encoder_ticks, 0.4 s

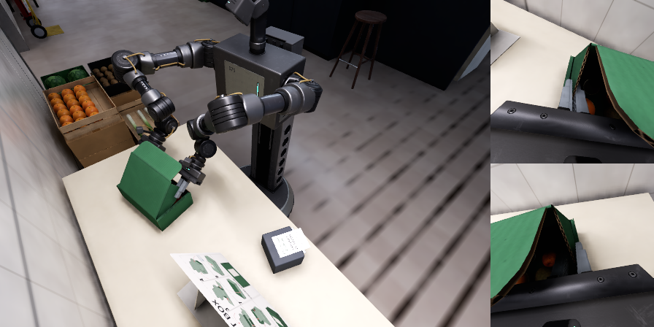R joints 98 21 -116 117 -69 -60 4, 615 -156 113, 84 3 -55, 2 -100 -2, 15. L joints 108 -5 -130 110 -75 -47 38, 605 75 115, 84 5 -54, 7 -100 2, 3. Torso joints 696. Base. Camera 849 628 921, -50 -43 -75, -66 75 1
3164,2291,733,3378,1268,1365,2094,15,3274,1988,570,3304,1192,1513,2475,3,696,0,0,2048

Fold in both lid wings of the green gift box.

3215,2213,643,3470,1132,1362,2374,15,3274,1991,572,3300,1198,1518,2466,5,695,0,0,2048
